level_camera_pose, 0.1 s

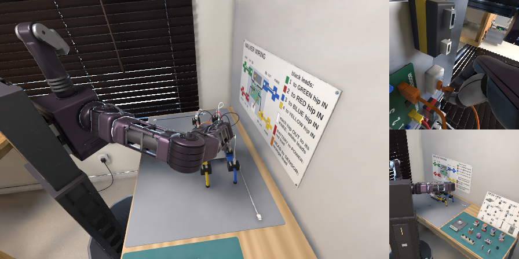R -22 534 664, -6 52 85, -98 15 -16, 0, tips 13 30 105, 14 47 106, 5 37 53, -8 36 47, -18 35 43. Base. Camera 646, -5 60 80, 100 8 0
R495634416494552585402515484000t500500500i500500500m500500500r500500500l500500500 B500500500

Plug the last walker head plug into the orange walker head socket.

R495634416495551586401508489000t501511496i502489496l500499500
